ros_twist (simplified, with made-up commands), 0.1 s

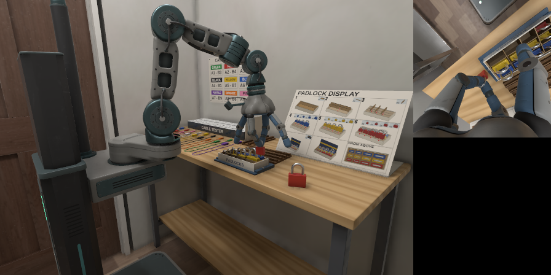R 388 -334 934, 2 -10 -99, 99 12 1, 0, tips 0 -6 156, 99 0 155, 0 6 157, -98 0 155. Base. Camera -239 -817 1146, 61 75 -24, 77 -64 -4

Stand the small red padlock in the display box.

twist: {linear: {x: -0.018, y: 0.217, z: -0.019}, angular: {x: 0.00, y: 0.05, z: -0.21}}
gripper: {position: 0.000}
thumb: {thumb_x: 0.000, thumb_y: 0.000, thumb_z: 0.000}
index: {index_x: -0.010, index_y: 0.000, index_z: 0.002}
middle: {middle_x: 0.000, middle_y: 0.000, middle_z: 0.000}
ring: {ring_x: 0.000, ring_y: 0.000, ring_z: 0.000}
cmd_vel: {linear: {x: 0.000, y: 0.000}, angular: {z: 0.00}}
